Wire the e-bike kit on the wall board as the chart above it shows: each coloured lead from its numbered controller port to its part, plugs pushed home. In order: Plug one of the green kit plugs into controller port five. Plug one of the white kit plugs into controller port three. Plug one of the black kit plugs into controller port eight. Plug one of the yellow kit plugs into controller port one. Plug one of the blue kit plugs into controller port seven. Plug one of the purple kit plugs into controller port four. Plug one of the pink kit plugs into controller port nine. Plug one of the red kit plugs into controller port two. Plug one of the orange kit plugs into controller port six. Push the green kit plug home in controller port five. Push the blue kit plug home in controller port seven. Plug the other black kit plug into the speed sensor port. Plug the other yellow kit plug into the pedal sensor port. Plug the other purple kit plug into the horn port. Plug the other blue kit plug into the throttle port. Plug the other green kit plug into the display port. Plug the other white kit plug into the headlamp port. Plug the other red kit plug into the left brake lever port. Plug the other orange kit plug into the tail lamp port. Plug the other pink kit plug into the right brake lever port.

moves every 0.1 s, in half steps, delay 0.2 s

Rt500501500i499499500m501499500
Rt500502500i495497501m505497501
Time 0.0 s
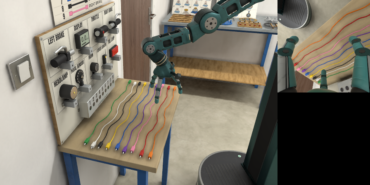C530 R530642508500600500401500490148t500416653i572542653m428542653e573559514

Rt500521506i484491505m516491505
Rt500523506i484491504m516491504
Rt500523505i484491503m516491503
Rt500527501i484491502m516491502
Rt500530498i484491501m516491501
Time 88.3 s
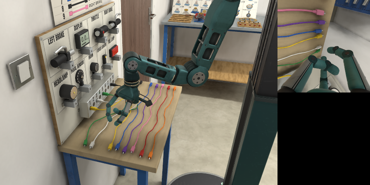C530 R479643448460576448455435439030t500529606i518510652m483510652e557603477

R506542481501462497500
R502542487500468500500
R499538492500474500500
R499532496500482500500
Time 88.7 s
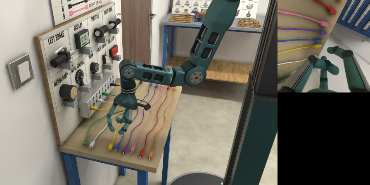C530 R481651444476576440471435429029t500529607i518510652m483510652e554602476

R497524497500488500500
R499514498
hold
hold
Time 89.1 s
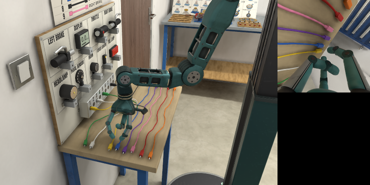C530 R480656443482576438478435427030t500529606i518510652m483510652e552601476

hold
R503512501502498499500
R504524501
R502538499
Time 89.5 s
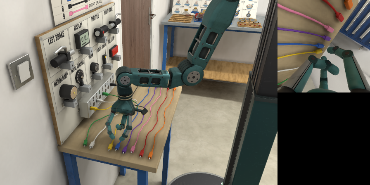C530 R481657444482577438478436426030t500529606i518510652m483510652e552601476

R502544499
R500530500501500502500
R498512501
hold
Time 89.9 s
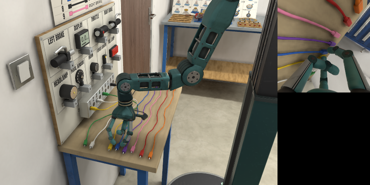C530 R481665443483577438479436426029t500529606i518510652m483510652e552601476

R496500501m500500501
R498502501
R498504501
hold
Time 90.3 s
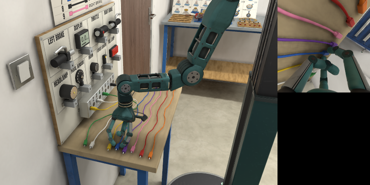C530 R481665444482577439479436426029t500529606i517510652m483510653e552601476

hold
hold
Ri493496500m507496499
Ri486492493m514492493
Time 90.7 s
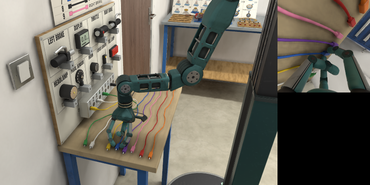C530 R481665444482577439479436426029t500529607i517510652m483510653e552601476

Ri486492493m514492493
Ri486492492m514492492
Ri487492492m513492492
hold
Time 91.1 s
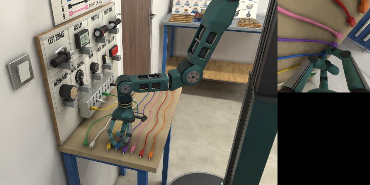C530 R481665444482577439479436426022t500529606i512507651m488507651e552601476

Rt500500499
Rt500500498
Rt500500499
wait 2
R501474504
R503448508500502500500
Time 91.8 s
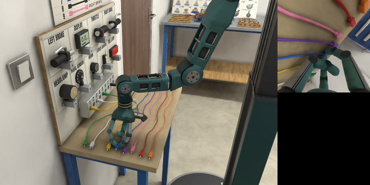C530 R481665444482577439479436426021t500529605i512507651m488507651e552601476

R503424520500512500500
R502416531500524500500
R500418538500532500500
R501430542498538501500
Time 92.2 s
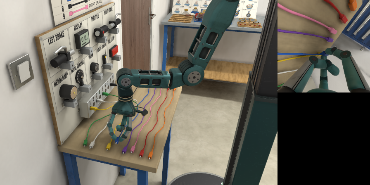C530 R481654446479577440475436427021t500529605i512507651m488507651e555602477

R501442542496538506500
R499448542494536513500
R501454546492534515500
R502458550493536517500
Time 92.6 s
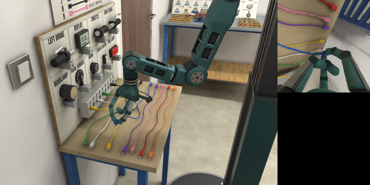C530 R480639456459574447459433438021t500529605i512507651m488507651e560603479

R501464554494538515500
R501470559496538512500
R499476568496538508500
R499482572496538506500
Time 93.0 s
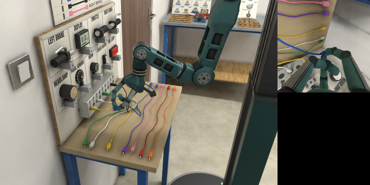C530 R480631466441568456452427451021t500529605i512507651m488507651e568605481

R501488578497540503500
R499492580497540503500
R501498586498540501500
R500502589497540499500
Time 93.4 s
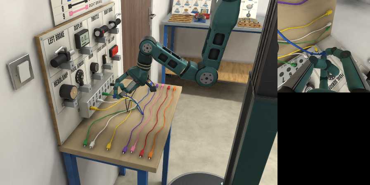C530 R480628482428564473444424468021t500529605i512507651m488507651e571605482

R499506593497542497500
R499510593497540497500
R499512593499540496500
R497514592498540494500
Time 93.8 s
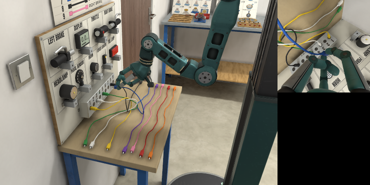C530 R480628501424565492437424487021t500529605i512507651m488507651e569605484

R496518590496540493500
R495526586495538491500
R491546568493534485500
R486562547492526482500
